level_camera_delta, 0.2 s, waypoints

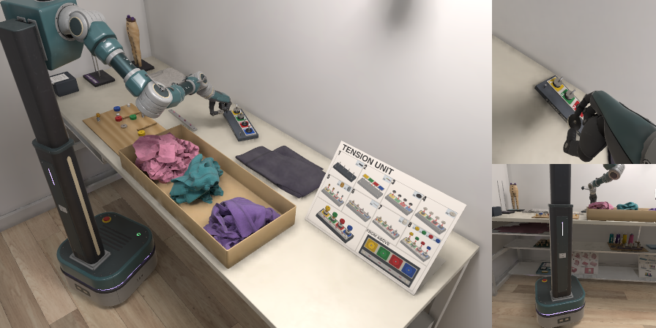R -112 936 1614, 4 100 2, 85 -5 53, 14, tips 17 26 107, 17 67 107, 6 45 63, -10 43 56, -22 42 51. Base. Camera 1827, 0 60 80, 100 0 0

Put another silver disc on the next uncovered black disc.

R555500507501501499486t501506497i501493498m500500500r500499500l501500500 B500500500
